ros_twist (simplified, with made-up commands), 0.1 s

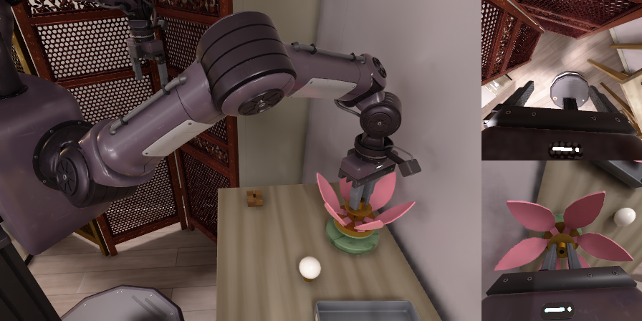R 451 -543 109, 0 0 -100, -91 40 0, 19. L 480 146 237, 0 0 -100, 0 -100 0, 110. Base. Camera -110 -655 577, 65 51 -57, 60 -80 -3

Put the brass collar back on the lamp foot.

right_twist: {linear: {x: 0.001, y: 0.000, z: -0.009}, angular: {x: 0.00, y: 0.00, z: 0.00}}
right_gripper: {position: 0.000}
left_twist: {linear: {x: 0.000, y: 0.000, z: 0.000}, angular: {x: 0.00, y: 0.00, z: 0.00}}
left_gripper: {position: 0.110}
cmd_vel: {linear: {x: 0.000, y: 0.000}, angular: {z: 0.00}}
